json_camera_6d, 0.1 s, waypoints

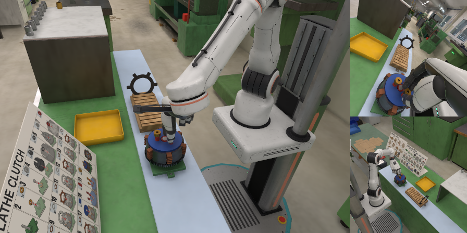R -17 60 804, -6 76 65, -7 -65 76, 14, tips 21 50 176, 34 83 178, 10 89 179, -14 59 86, -31 57 77. Base. Camera 1498, 4 -81 -59
{"arm": {"position": [-0.017, 0.060, 0.804], "rotation": [-0.996, -0.002, -0.091, -0.068, -0.649, 0.758], "gripper": 0.014, "thumb": [0.021, 0.050, 0.176], "index": [0.034, 0.083, 0.178], "middle": [0.010, 0.089, 0.179], "ring": [-0.014, 0.059, 0.086], "little": [-0.031, 0.057, 0.077]}, "base": [0.000, 0.000, 0.000]}

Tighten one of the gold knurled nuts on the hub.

{"arm": {"position": [-0.019, 0.062, 0.805], "rotation": [-0.978, -0.156, 0.139, 0.207, -0.630, 0.749], "gripper": 0.001, "thumb": [0.022, 0.063, 0.172], "index": [0.032, 0.079, 0.176], "middle": [0.009, 0.079, 0.175], "ring": [-0.014, 0.059, 0.083], "little": [-0.030, 0.058, 0.076]}, "base": [0.000, 0.000, 0.001]}
